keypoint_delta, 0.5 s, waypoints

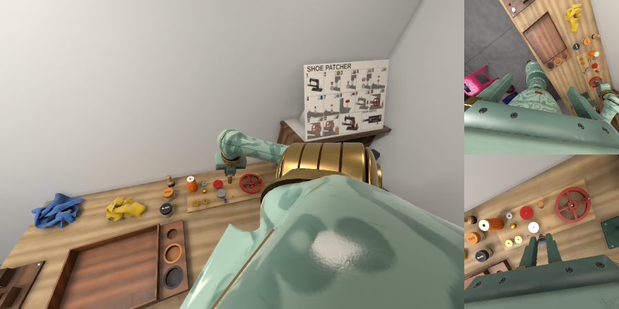R -10 493 432, -5 97 26, 100 3 8, 18. L -335 81 66, 0 100 0, 50 0 87, 110. Base. Head -60 42. Camera 1448, 0 67 74, 100 0 0

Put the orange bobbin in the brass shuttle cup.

R680473502536500513522499483 L500500500500499499500499499 B500500500
